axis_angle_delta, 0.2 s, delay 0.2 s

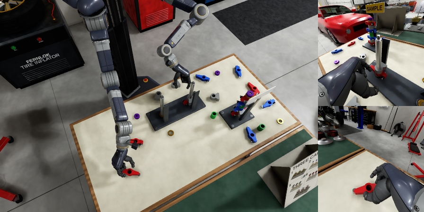R 601 -574 56, 47 0 -88, 1 -100 0, 30, tips 15 16 124, 15 78 125, 6 43 73, -10 40 66, -21 39 59. L 503 -26 122, 31 -39 -87, -78 -62 0, 33, tips 15 -14 124, 15 -80 126, 6 -44 73, -10 -40 65, -22 -39 58. Base. Camera 877 -613 1094, -35 35 -87, 74 67 -2

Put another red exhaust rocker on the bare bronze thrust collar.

right position: -0.1 0.0 -1.3; rotation: 0.55 0.45 -0.70 0.1; gripper: 3.2; thumb: 0.0 -0.2 0.0; index: 0.0 0.1 0.0; middle: 0.1 0.0 0.1; ring: 0.0 0.0 0.1; little: 0.0 0.0 0.1
left position: -9.0 -1.9 -1.7; rotation: 0.09 0.04 -1.00 17.3; gripper: 3.3; thumb: 0.0 0.0 0.0; index: 0.0 0.0 0.0; middle: -0.1 0.0 0.1; ring: 0.0 0.0 0.1; little: 0.0 0.0 0.1
base: 0.0 0.0 0.0
